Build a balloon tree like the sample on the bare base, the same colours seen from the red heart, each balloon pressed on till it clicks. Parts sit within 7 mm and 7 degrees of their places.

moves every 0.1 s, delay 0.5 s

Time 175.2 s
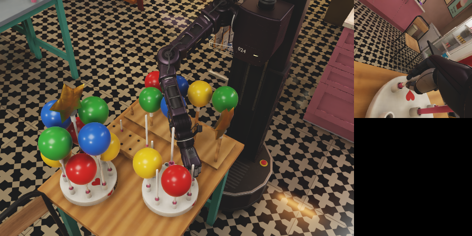C547 R528772432499599486543488410001t513532604i519546605m505545605r492535551l482534546e503707519

Rt500496500i500503500m500504500
Rt500495500i500505500m500506500
Rt500494500i500507500m500508500r500500502l500500501
Rt500496500i500505500r500499503
Rl500500501
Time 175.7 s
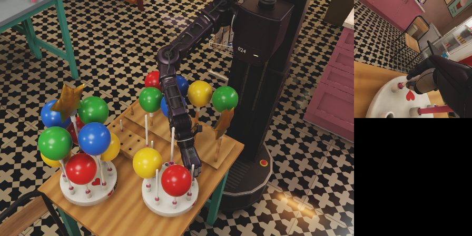C547 R528772433499599486543488410001t513532604i519546605m505545605r492535551l482534546e503707519

Rr500499502l500500501
Rr500500502l500500501
Rm500500501l500500501
Rl500499502
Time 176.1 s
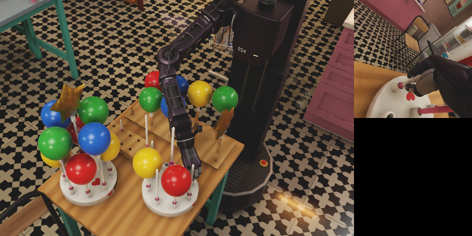C547 R528772433499599486543488410014t512526604i519552605m505552605r492535552l482534547e503707519

hold
hold
hold
R501489501t500496501i501504501m500503500e496490499
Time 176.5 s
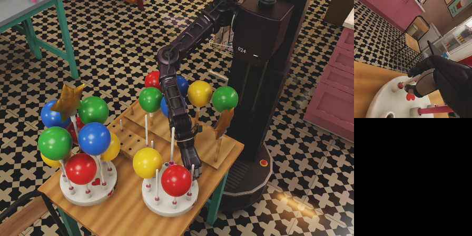C547 R528772433499599486543488410017t512525604i519554605m505554605r492534554l482534548e503707519

R501479501
R501470500t500497500i500503500
R501467501
R498464506
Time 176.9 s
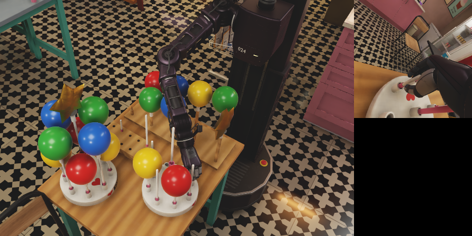C547 R528772433499599486543488410017t512525604i519554605m505554606r492534555l482533550e503707519

R495463514
R488460522500500501500e477474523
R483460529e475472529
R478462534500500501500e475475534
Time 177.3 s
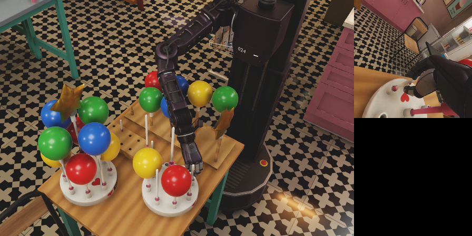C547 R528765433499599486543488410023t512521605i520557606m505557606r492534555l482533550e501702519

R475466536500499501500e476479540
R472470538500499501500e478482542
R469474539500500502500
R466479539
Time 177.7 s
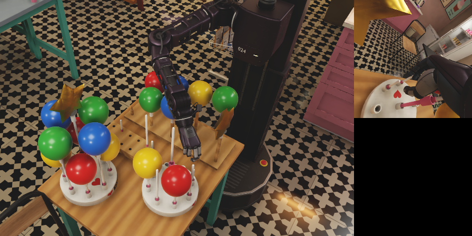C547 R525749438498599486543488410024t512521604i520557605m505557606r492534555l482533550e494692525

R463485538501500502500
R460491537
R459496536
R457503535500500502500
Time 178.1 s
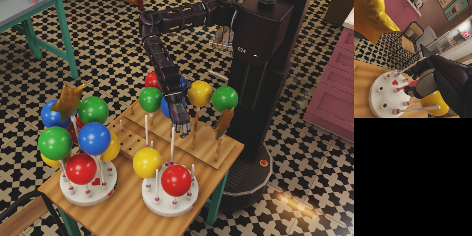C547 R514734455496599485544488411024t512521604i520557605m505557606r492534555l482533550e485683541

R456509533e498505534
R457515530500500502500e500505528
R457520527
R459526523501500502500
